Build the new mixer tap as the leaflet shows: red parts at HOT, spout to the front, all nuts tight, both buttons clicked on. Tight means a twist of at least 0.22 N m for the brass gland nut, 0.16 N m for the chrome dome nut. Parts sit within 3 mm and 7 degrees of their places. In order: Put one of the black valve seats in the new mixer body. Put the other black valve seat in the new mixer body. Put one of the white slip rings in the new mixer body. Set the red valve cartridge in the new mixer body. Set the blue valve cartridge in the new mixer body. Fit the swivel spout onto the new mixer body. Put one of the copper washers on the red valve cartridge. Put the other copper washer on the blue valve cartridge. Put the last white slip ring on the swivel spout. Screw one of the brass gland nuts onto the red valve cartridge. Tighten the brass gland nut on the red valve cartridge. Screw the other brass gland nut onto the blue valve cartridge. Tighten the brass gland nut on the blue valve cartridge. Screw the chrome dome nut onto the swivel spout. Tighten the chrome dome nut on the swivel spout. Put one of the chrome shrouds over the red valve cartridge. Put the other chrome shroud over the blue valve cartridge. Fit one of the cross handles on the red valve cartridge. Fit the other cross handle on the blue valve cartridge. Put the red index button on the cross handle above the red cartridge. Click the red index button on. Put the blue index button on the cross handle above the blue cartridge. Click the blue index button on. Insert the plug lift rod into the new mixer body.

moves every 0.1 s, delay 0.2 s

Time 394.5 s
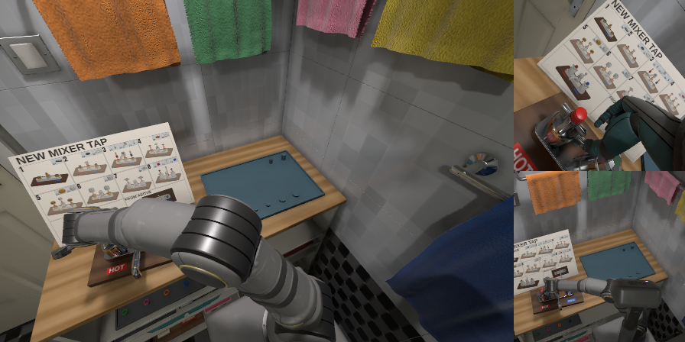C543 R407631325498600503456496590013t513520604i513556605m505536562e492555281

R500512501
R501509501
R501504501
hold
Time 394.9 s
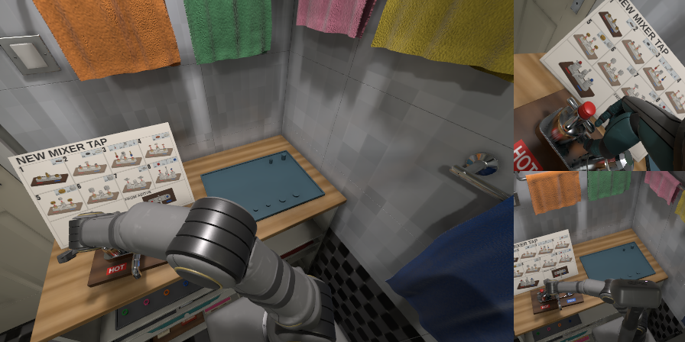C543 R406634325498600503456496590014t513521604i513558605m505537563e490556281

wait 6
R501503501
R501507502500501500500
R501511502
R501511501
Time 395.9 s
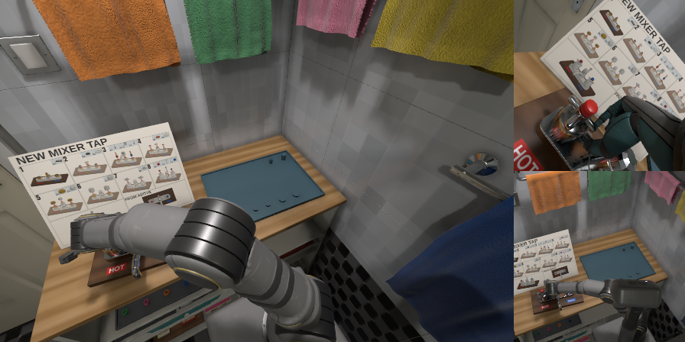C543 R406635325498600503456496590014t513521604i513558605m505537563e490556281

R501510501
R501508501
hold
hold
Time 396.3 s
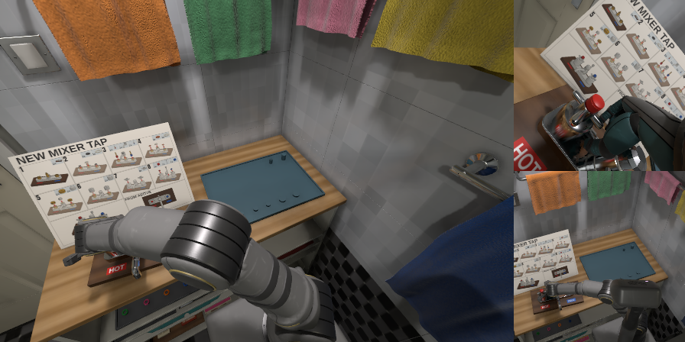C543 R407639326498600503457496590014t513521604i513558605m505537563e488557281

hold
Rt500502500i500499500
Rt500504500i500497500
hold
Rt500504500i500497500
Rt500504500i500497500
